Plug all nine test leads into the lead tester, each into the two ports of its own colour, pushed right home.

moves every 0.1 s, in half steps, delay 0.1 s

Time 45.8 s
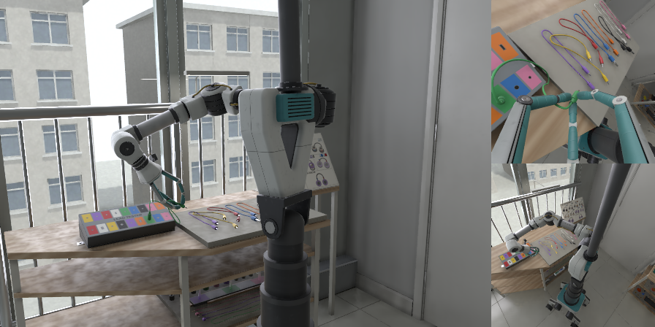C511 R439601605548580536572488432008t500490699i512508700m493504699e477509618

R450438504498516546500
R447442505498516546500
R446448507500516545500
R445454508500514545500e535458524
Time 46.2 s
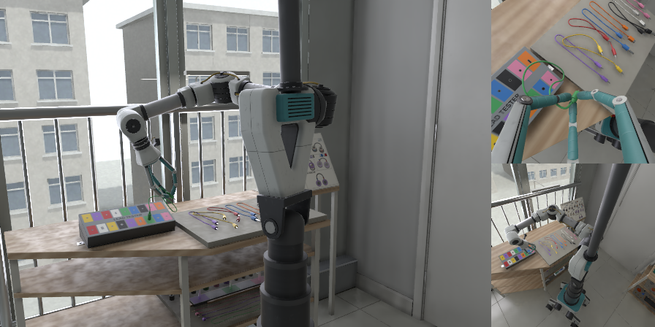C511 R429592606528591532567505426008t500490699i512508700m493504699e484500624

R444460507499514547500e533464523
R444466507499514547500e535476527
R444472507499514547500e530484523
R445478508499514547500
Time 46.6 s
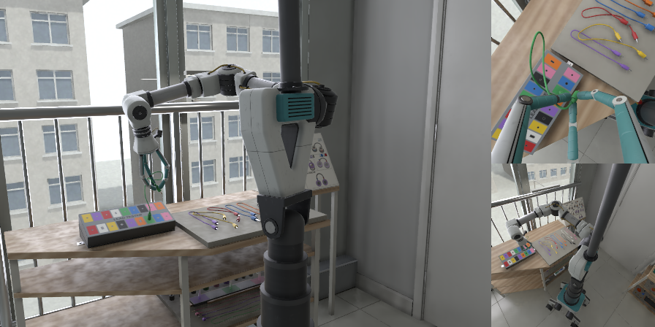C511 R419586607507595530557521420008t500490699i512508700m493504699e489493628

R444486510499514547500
R447494509499516547500
R449502511499516547500
R449510511500514545500
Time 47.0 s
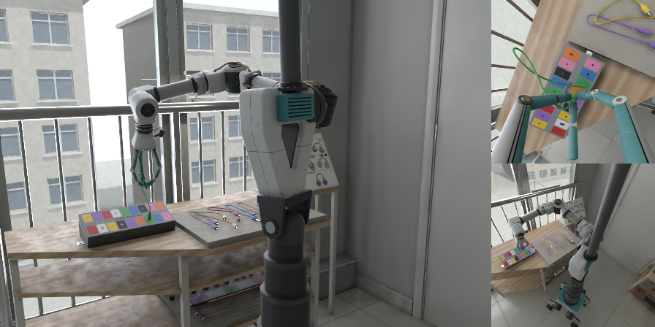C511 R408583609484594530542534416008t500490699i512508700m493504699e494492631

R448524512499512539500
R444538517501510533500
R442554521500508523500
R446564523
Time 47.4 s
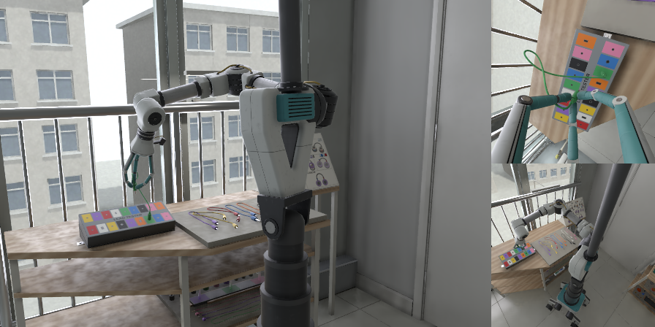C511 R398586612465588531527541413008t500490699i512508700m493504699e495495634

R457562520
R471554517501500503500
R485538509
R492524505
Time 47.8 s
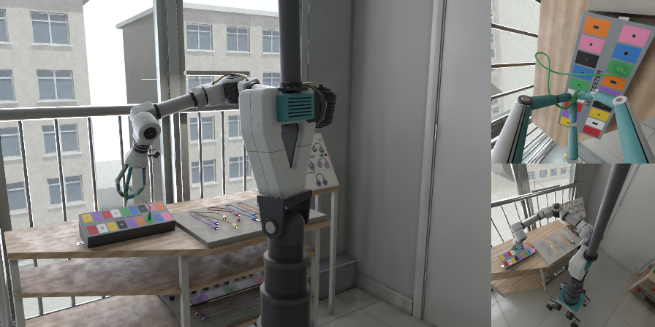C511 R390597616461587532523542412008t500490699i512508700m493504699e492502632

hold
hold
hold
R501498498
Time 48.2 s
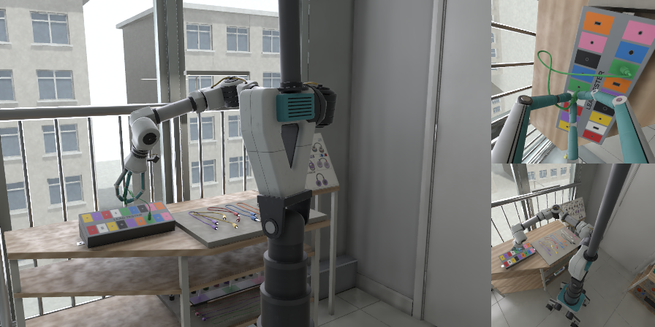C511 R389600617461586532523543412008t500490699i512508700m493504699e491505632

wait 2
R500508500502498508500
R501518503504496517500
R501526503506494518500
R501524503505496515500e507508507
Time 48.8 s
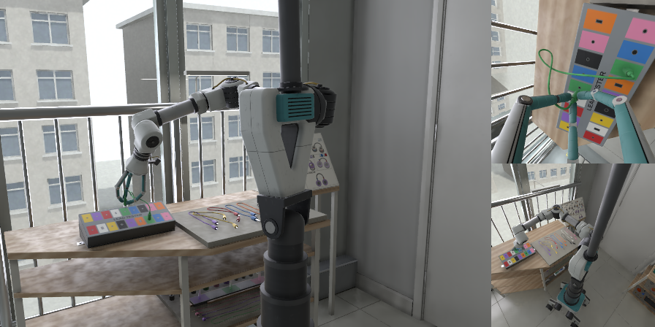C511 R389602617456584532522545413008t500490699i512508700m493504699e492505633

R499520502
R499516502
R499516502
R499514502
